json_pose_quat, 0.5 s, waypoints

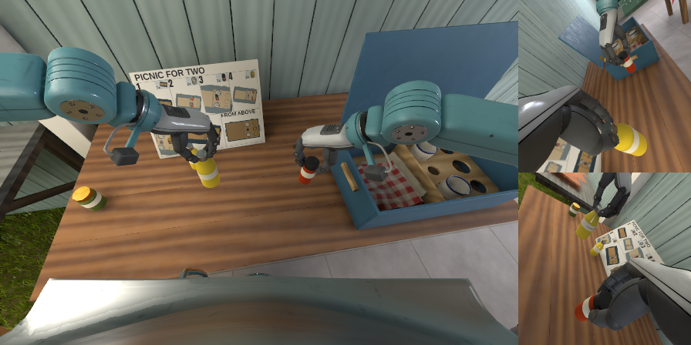R 385 -122 237, 0 0 -100, 57 82 0, 29, tips 15 24 125, 21 67 125, 4 68 125. L 384 127 280, 0 0 -100, -57 82 0, 16, tips 16 -29 124, 22 -62 125, 4 -60 125. Base. Head 0 57. Camera 113 1 628, 54 0 -84, 0 -100 0
{"right": {"position": [0.385, -0.122, 0.237], "rotation": [0.001, -0.296, -0.955, -0.001], "gripper": 0.029, "thumb": [0.015, 0.024, 0.125], "index": [0.021, 0.067, 0.125], "middle": [0.004, 0.068, 0.125]}, "left": {"position": [0.384, 0.127, 0.280], "rotation": [0.001, 0.301, -0.954, -0.002], "gripper": 0.016, "thumb": [0.016, -0.029, 0.124], "index": [0.022, -0.062, 0.125], "middle": [0.004, -0.060, 0.125]}, "base": [0.000, 0.000, 0.000], "head": [-0.001, 1.001]}

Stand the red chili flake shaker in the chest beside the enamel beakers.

{"right": {"position": [0.385, -0.123, 0.238], "gripper": 0.014, "thumb": [0.016, 0.035, 0.122], "index": [0.020, 0.060, 0.123], "middle": [0.004, 0.063, 0.124]}, "left": {"position": [0.384, 0.126, 0.280], "rotation": [0.000, 0.302, -0.953, -0.002], "gripper": 0.001, "thumb": [0.016, -0.040, 0.121], "index": [0.021, -0.053, 0.123], "middle": [0.004, -0.056, 0.123]}, "base": [-0.005, -0.142, 0.029], "head": [-0.003, 0.998]}
